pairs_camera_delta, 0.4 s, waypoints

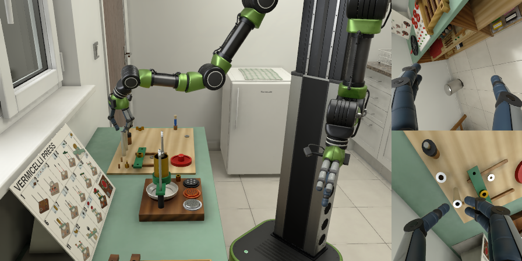R -320 -13 1481, 3 93 36, 93 10 -36, 27, tips 0 -22 146, 12 23 147, -12 22 147. L 359 179 954, -34 88 -33, 33 44 84, 126, tips 0 75 145, 12 -74 147, -12 -74 147. Base. Camera 683, 1 -93 -37

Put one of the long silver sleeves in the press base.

R: position x=+0 y=+29 z=+12 rotation rx=+0.4 ry=-0.1 rz=+0.2 grip=-21 thumb thumb_x=+0 thumb_y=+10 thumb_z=+0 index index_x=+0 index_y=-12 index_z=+0 middle middle_x=+0 middle_y=-12 middle_z=+0 | L: position x=+0 y=+0 z=+0 middle middle_x=+0 middle_y=-1 middle_z=+0 | base forward=+0 left=+0 turn_left=+0.0
